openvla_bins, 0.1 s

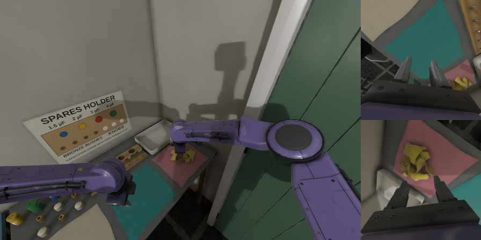R 0 154 693, 0 53 85, -1 85 -53, 60. L -201 297 511, 0 70 72, 1 -72 70, 44. Base. Head 0 36. Camera 1472, 0 -81 -59

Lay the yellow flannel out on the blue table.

126 127 137 130 127 127 136 128 128 128 128 128 128 119 128 128 128 128 128
